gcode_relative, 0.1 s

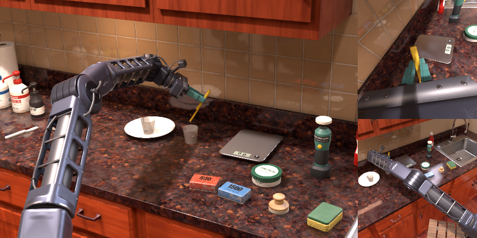R 742 752 175, 81 -20 -56, -24 -97 0, 13. Camera 239 -1121 947, 20 89 -40, 97 -24 -5

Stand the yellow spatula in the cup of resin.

G91 G1 X-0.9 Y0.2 Z-4.1 A0.0 B0.0 C0.0 S9.6
